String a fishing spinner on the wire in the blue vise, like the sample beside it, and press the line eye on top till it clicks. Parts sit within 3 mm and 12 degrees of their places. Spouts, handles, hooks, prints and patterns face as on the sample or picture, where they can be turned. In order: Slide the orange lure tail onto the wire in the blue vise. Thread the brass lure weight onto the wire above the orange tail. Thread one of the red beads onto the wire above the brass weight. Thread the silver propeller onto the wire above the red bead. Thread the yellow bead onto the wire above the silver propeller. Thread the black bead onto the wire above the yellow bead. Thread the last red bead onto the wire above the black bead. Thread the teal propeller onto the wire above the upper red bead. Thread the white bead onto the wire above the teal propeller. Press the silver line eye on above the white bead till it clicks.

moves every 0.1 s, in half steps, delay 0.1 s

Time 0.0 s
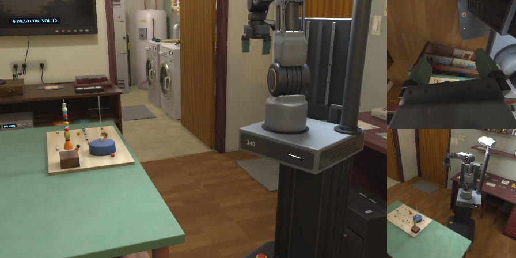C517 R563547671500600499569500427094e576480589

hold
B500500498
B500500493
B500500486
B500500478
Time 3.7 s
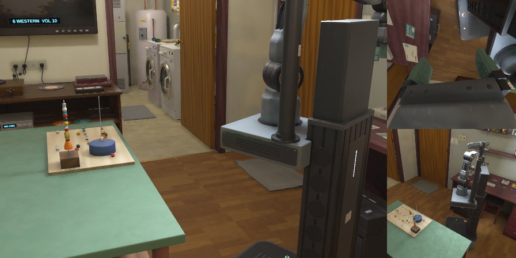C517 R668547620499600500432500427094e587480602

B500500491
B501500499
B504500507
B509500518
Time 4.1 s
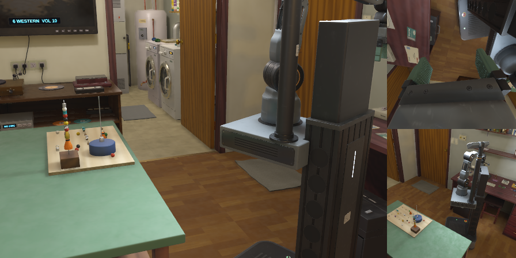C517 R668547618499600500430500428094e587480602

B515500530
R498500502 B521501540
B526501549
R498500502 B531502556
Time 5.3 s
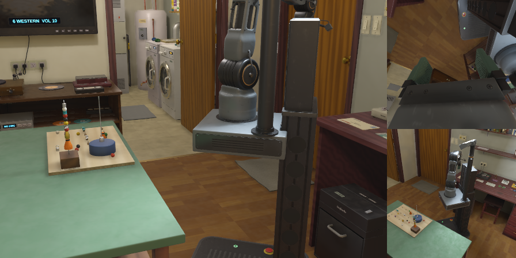C517 R606547676500600500476500403094e547480620

B541503572
B538503566
B535503562
B531502556
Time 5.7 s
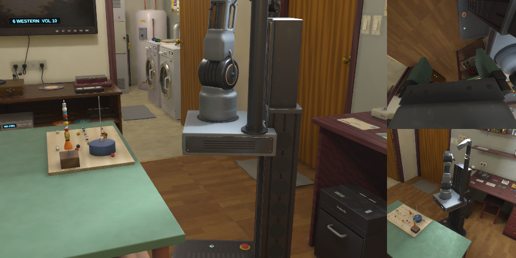C517 R573547688500600500498499400094e528480621

B526502547
B522502538
B517501530
B511501518
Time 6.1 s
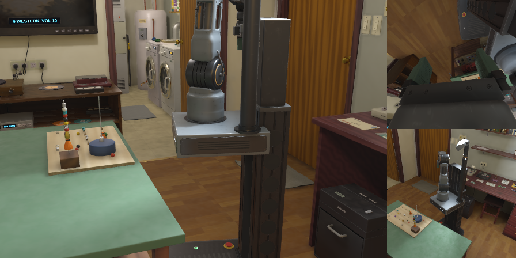C517 R551547692500600499512500401094e514480619

B505501510
R504500500
hold
hold
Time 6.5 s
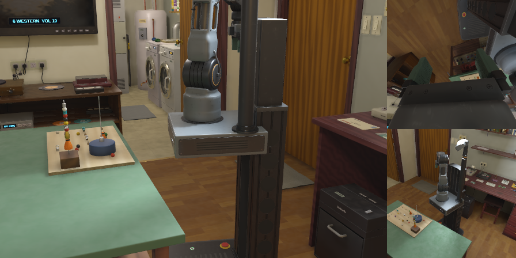C517 R548547693500600500514500401094e511480618

hold
R494502498500502500460 B500500500
R486506492498504498460
R464512479498508494460
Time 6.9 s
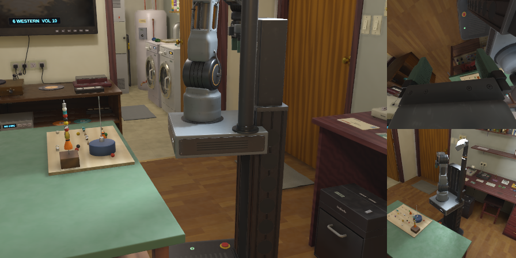C517 R547548692500600499513499401093e511480618

R443520469496514492460
R425528458494520490466
R415532454492524488500
R409534452492524488500
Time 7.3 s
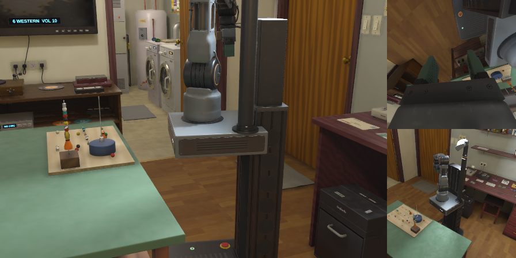C517 R534553685507600495501495400057e507480611

R409534452492524490500
R409534452492524490500
R409534452492524488500
R407534450492524488500
